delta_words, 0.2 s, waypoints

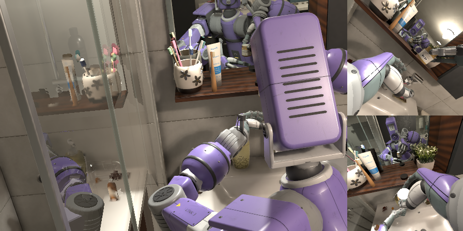R 241 511 1251, -60 74 28, 42 0 91, 33, tips 15 23 124, 21 70 125, 4 72 126, -12 65 122. L 231 622 1215, 92 17 36, 36 0 -93, 62, tips 15 -8 124, 21 -85 126, 4 -85 125, -12 -86 122. Camera 938, -5 42 90, 99 12 0

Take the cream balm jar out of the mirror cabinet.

R right 4 down 27 near 27 ccw 7 tipleft 1 close 15t501513497i500492498m500494498 L right 0 open 1t500500500i500500500m500500500r500501500
